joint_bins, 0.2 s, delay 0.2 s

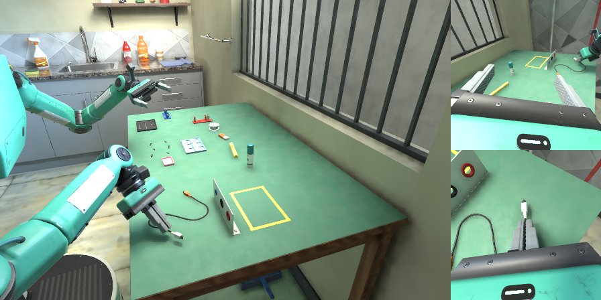R joints 46 65 -64 131 -151 104 106, 493 -392 854, 42 -50 -76, -76 -65 0, 3. L joints 32 37 -23 118 85 -44 138, 595 103 1057, 46 -88 -9, -86 -41 -31, 110. Torso joints 579. Camera 436 -933 1338, 35 82 -45, 92 -40 -2

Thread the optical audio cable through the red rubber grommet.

128 139 129 128 131 102 105 0 128 128 128 128 128 128 128 255 128
